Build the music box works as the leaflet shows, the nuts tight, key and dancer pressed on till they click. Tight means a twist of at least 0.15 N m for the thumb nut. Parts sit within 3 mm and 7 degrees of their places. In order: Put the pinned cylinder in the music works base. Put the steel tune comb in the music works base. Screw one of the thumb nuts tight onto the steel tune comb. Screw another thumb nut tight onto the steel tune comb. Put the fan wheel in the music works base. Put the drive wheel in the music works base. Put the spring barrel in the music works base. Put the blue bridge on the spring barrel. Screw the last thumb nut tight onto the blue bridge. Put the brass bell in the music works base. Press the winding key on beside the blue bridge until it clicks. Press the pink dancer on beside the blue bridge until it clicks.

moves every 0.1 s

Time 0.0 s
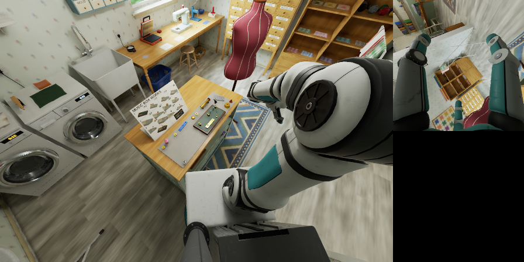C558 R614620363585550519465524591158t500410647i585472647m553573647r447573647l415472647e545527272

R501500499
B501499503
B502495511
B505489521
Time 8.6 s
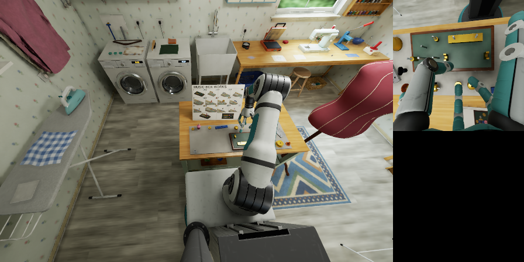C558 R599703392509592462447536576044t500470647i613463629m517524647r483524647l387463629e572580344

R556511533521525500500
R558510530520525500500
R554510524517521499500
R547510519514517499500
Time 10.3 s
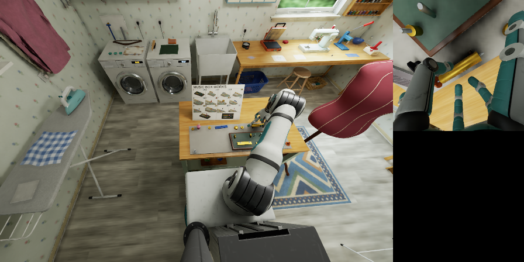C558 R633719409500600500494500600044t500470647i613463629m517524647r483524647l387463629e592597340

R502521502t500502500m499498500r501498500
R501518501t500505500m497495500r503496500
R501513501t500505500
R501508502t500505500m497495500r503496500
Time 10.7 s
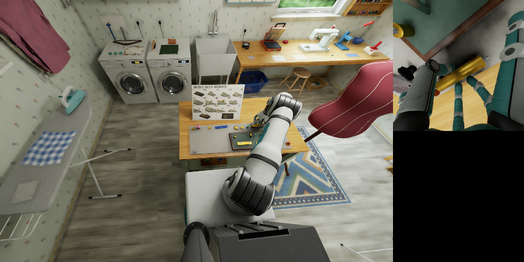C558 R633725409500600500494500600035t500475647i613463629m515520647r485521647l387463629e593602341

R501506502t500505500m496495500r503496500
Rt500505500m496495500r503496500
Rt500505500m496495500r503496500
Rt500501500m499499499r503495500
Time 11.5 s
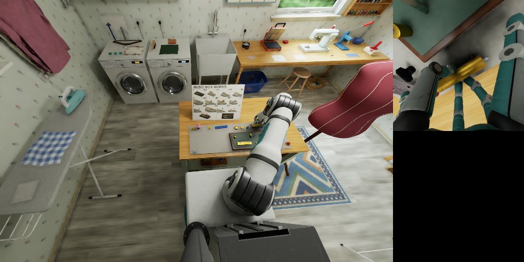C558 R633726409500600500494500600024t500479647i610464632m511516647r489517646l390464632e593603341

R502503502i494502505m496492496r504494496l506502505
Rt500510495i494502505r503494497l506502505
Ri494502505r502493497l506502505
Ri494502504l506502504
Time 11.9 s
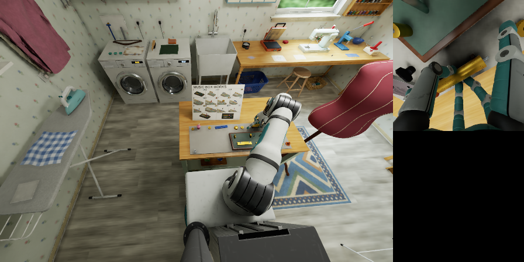C558 R633726409500600500494500600024t500480647i603467637m511516647r490517646l397467637e593603341

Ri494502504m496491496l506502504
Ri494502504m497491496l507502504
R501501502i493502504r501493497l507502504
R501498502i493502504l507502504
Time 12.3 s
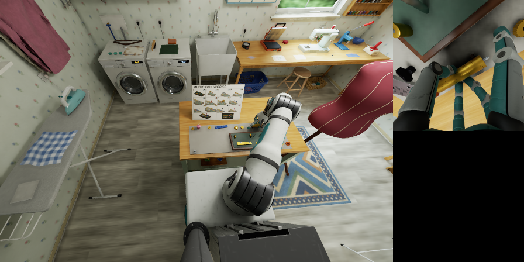C558 R633726409500600500494500600024t500479647i596469642m511516647r489516646l405469642e593603341

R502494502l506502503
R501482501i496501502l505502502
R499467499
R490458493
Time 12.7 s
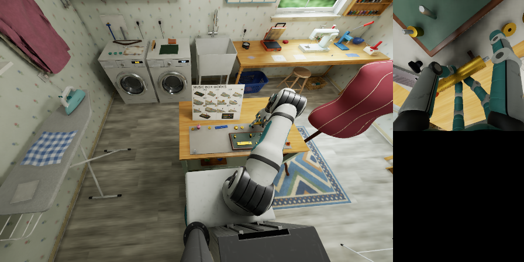C558 R632715408500600500494500600024t500479647i591470644m511516647r489516646l411471645e592595340

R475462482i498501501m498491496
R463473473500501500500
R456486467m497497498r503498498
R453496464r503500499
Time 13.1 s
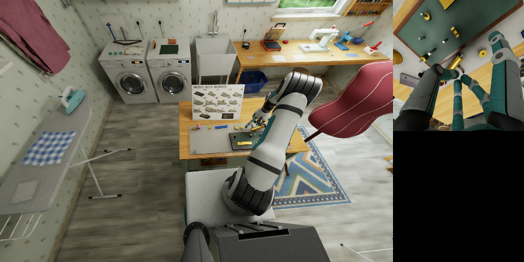C558 R616704395501600501495499600008t500489642i590471645m508508643r491510643l411471645e584572334

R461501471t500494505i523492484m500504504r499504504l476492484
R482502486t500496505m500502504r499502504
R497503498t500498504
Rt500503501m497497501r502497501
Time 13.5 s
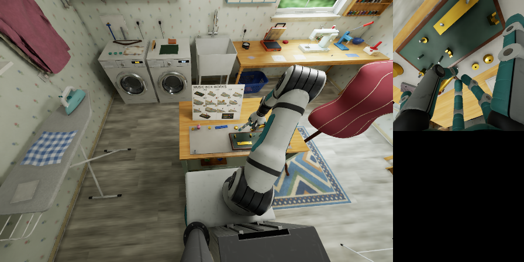C558 R608704389500600501495499600013t500485647i611464630m508511647r491513647l388464630e580565332

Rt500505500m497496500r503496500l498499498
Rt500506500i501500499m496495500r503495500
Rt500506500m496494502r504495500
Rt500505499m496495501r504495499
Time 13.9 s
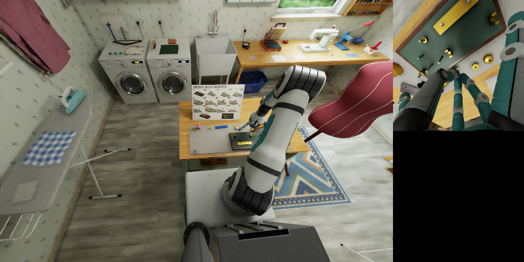C558 R608704389500600500495500600003t500492647i613463629m506507650r493509648l387463629e580565332

R503501502500506500500t500496500m501503499r500502499
R506499504500516500500t500491500m506510499r497505499
R510498506500529500500t500487500m508513499r495509499
R514499508500542500500t500487500m508513499r494510500
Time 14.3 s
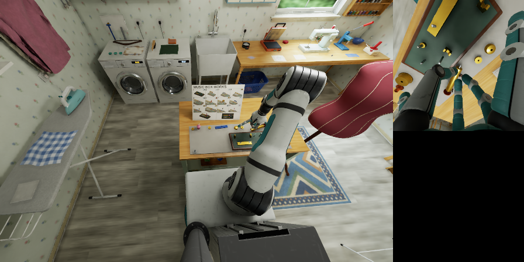C558 R611703391500600500527499596018t500483647i613463629m511514649r490513647l387463629e581566332

R516500509500550500500t500488500m507510498r493510500
R517502510500552500500
R518502510500553500500
R518504510500553501500m501502500
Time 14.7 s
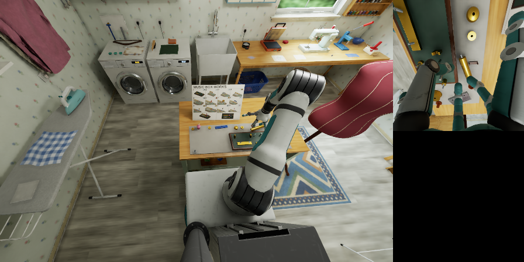C558 R618703394501600500587500549037t500473647i613463629m516521647r484521647l387463629e584569333

R517505509500552501500
R517506509500552500500
R517506510500552500500
R517508510500552500500
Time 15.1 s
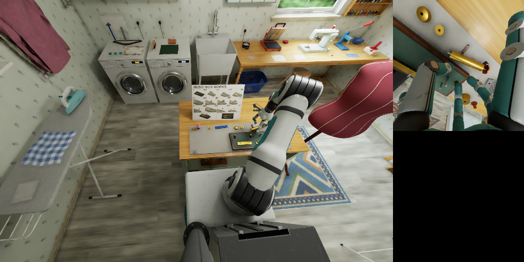C558 R625705398500600500596500473038t500473647i613463629m516522647r484522647l387463629e587575334

R517510510500552500500
R517513510500552500500
R516515509500548500500
R514517507500540499500
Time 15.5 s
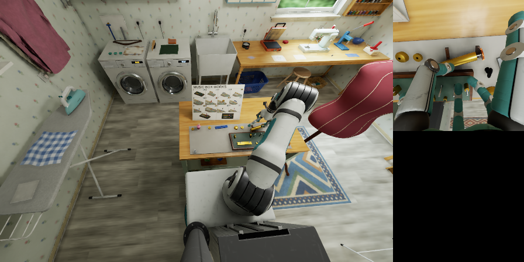C558 R631710401499600500553500415038t500473647i613463629m516522647r484522647l387463629e591583336

R510517506500528499500
R506517504500516500500
R503513503500508500500
R502508502
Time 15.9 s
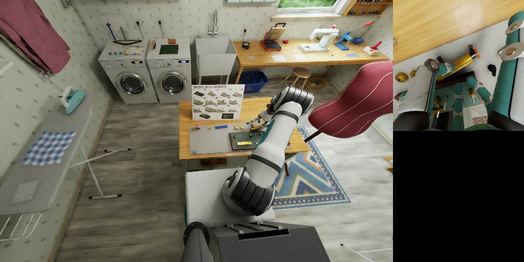C558 R633716402500600500532500405038t500473647i613463629m516522647r484522647l387463629e593589338

R501504502
hold
hold
R501509502
R501517503500499500500
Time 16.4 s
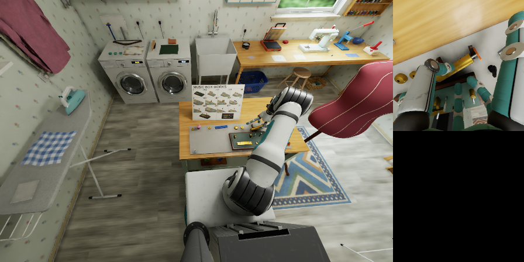C558 R633717402500600500533500406038t500473647i613463629m516522647r484522647l387463629e593591338

R501522503
R501521503t500502500m499498500r501499500
R501518501t500505500m497496500r503496500
R501513502t500505500
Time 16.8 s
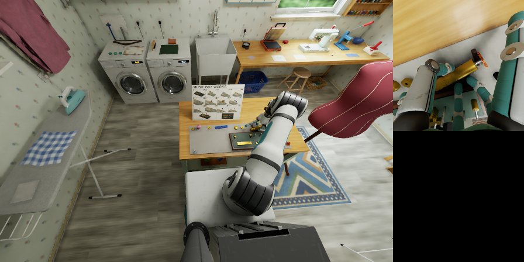C558 R633725403500600500534500406035t500475647i613463629m515521647r485521647l387463629e593597340

R501509502t500505500m497496500r503496500
R501506502t500505500m497495500r503496500
Rt500501500m497495500r503496500
Rt500503498i499500501m498497498r502497498l501500501
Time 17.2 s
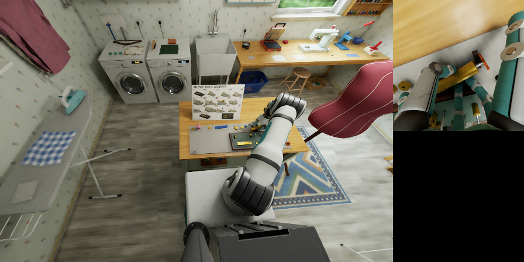C558 R633727403500600500534500406027t500478648i613463629m512517648r488518648l387463629e594598340

Rt500508495i496502504m496494496r503494496l504502504
Rt500514493i494502505m495492494r505492494l506502505
Ri494502505l506502505
R501500501i494502505r504492496l506502505
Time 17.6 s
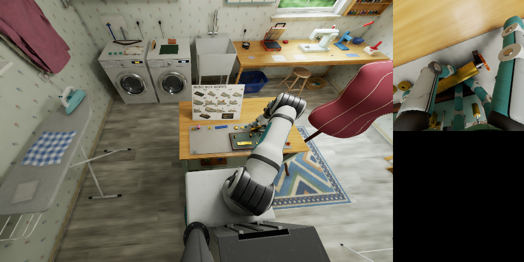C558 R633727403500600500534500406024t500479646i608465634m510516646r489516646l392465634e594598340

R502499501i494502505m497492496l506502505
R502495502i494502505l506502505
R501489502i494502504r503491496l506502504
R500476501i494502504m498491496l506502504
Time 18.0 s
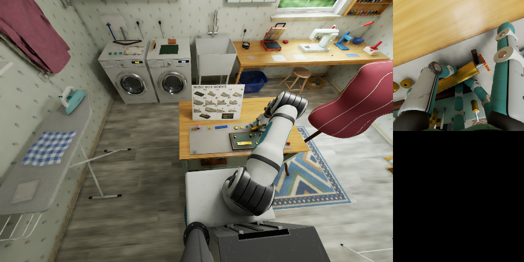C558 R633724403500600500534500406024t500479646i601467639m510516646r489516646l399467639e593596339

R497463499i494502503l506502504
R487459492500503500500i494502503l506502503
R475464483500507501500
R465476476499509501500i494502503r502491496
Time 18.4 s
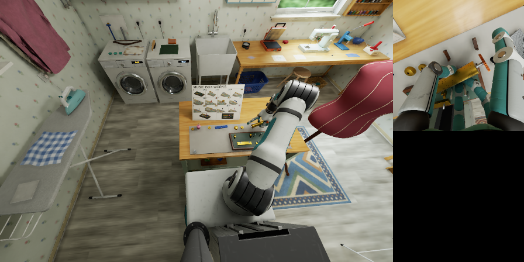C558 R627708398500600501529501404024t500479647i594470643m511516646r489516646l406470643e589578335

R458487472499510500500l504501502
R455497470499510500500
R456502470500510501500
R461507473500509501500
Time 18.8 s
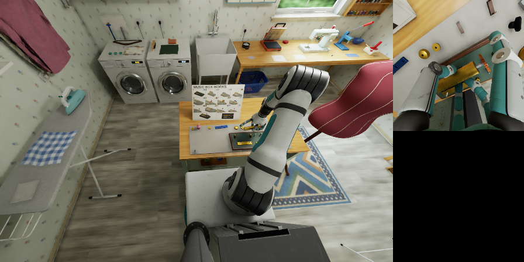C558 R608704385500600501514501401024t500479647i590471645m511516646r489516646l410471645e580563330

R468511479499507501500t500513493m499491496r501490496l501501500
R479517487499504501500
R489520493499502500500
R496518497500501500500
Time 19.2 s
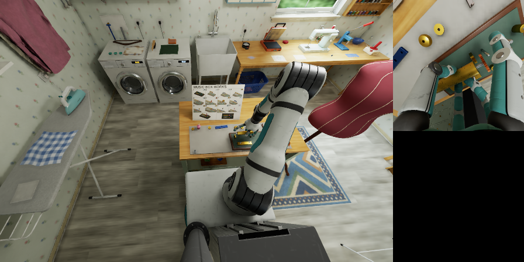C558 R597710378500600500507500400024t500479647i590471645m511516646r489516646l411471645e577562331

R499513500500501501500
R501508501
R502505502
hold
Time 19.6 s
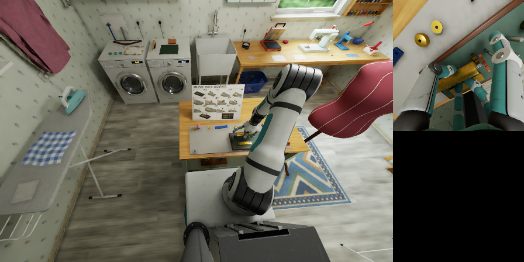C558 R597714378500600500506500400024t500479647i590471645m511516646r489516646l411471645e577565333

Rm500491496r500490496
R501501501
hold
hold
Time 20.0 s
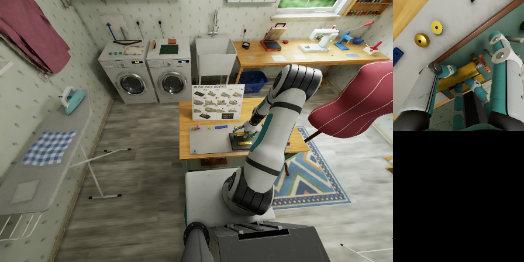C558 R597714378500600500506500400024t500479647i590471645m511516645r488516646l411471645e577565333

Rm501491497
hold
R501501501
R501500501
hold
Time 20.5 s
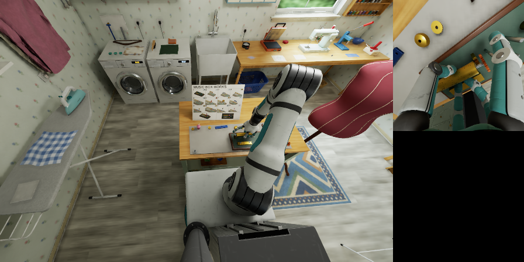C558 R597714378500600500506500400024t500479647i590471645m511516646r488516646l411471645e577565332

R501501501
hold
hold
R502502501500499504500
R502502501499499508500m502491497r500490496
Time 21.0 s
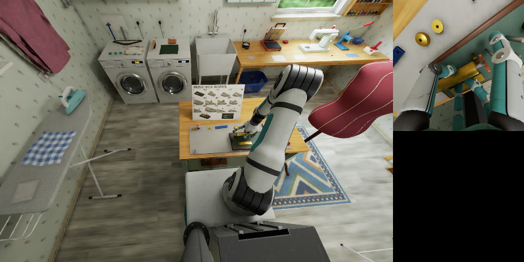C558 R597714378496600500507500400024t500479647i590471645m511516646r488516646l411471645e578565332

R503506501499499507500
R502510501500500503500
R500510501
R500506502
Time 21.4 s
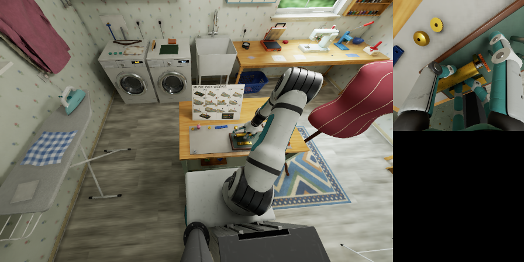C558 R596717378491600500507500400024t500479647i590471645m511516646r488516646l411471645e581568333

R501505502
R502506501
hold
hold
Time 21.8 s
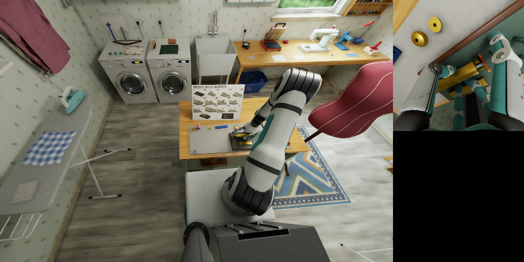C558 R597718378492600500507500400024t500479647i590471645m511516646r488516646l411471645e581569334

R501501502
Rt500514493m503491498r499490497
hold
hold
R501504501
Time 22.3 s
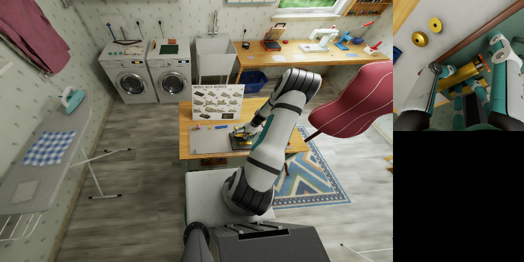C558 R597718378492600500507500400024t500479647i590471645m512516646r488516646l411471645e581569334

R501505501
R501505501
R501504502t500511494m500494497r501494497
Rt500504498m500498499r500497499
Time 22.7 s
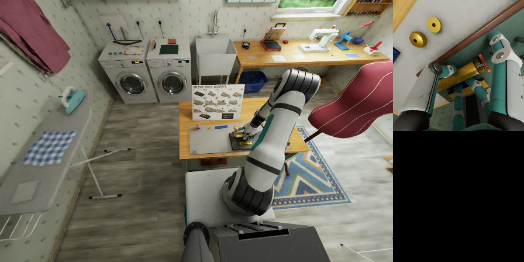C558 R597720378492600500507500400024t500479647i590471645m512516647r488516646l411471645e581570335

R501502501t500499500m501500500r499500500
R501502501m501500500r499500500
Rt500499500m501500500r499500500
Rt500499500m501500500r499501500
Rt500497500i501500499m503502500r497502500l498499499
Rt500495500i509497495m504505500r495505500l491497495
Rt500496500i515495491r496504500l487496493
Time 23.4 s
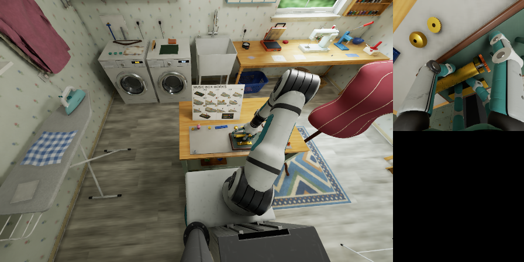C558 R597720378492600500507500400033t500475647i591471644m515519647r486519647l409471644e581570335

Rt500498500i516495490m502503500r498503500l483494490
Ri512496492m500501500r500501500l486495490
Ri509497493l490496492
Ri507498494l494498494
